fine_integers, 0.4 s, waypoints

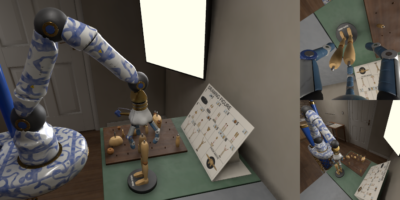R 453 -16 217, 2 -4 -100, 80 59 -1, 86, tips 0 -51 147, 44 26 147, -44 26 147. Base. Camera 334 -773 828, 18 85 -49, 98 -21 -2
45319,-1634,21738,14009,27767,-384,8630,0,-5116,14665,4440,2561,14687,-4404,2579,14691,0,0,0

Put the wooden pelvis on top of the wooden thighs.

44681,-236,24916,13392,28090,-486,8691,0,-5142,14666,4503,2620,14679,-4434,2556,14682,0,-24,1
